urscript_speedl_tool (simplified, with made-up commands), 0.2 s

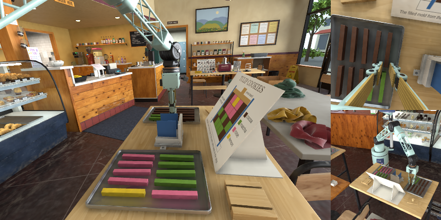R 26 333 844, 0 100 0, -15 0 -99, 25. Base. Camera 367, -2 33 94, 100 5 0

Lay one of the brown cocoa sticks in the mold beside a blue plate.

speedl(in_tool([-0.001, 0.000, 0.011, 0.00, 0.00, 0.00]), a=5)
rq_move(219)
set_base([0.000, 0.000, 0.00])
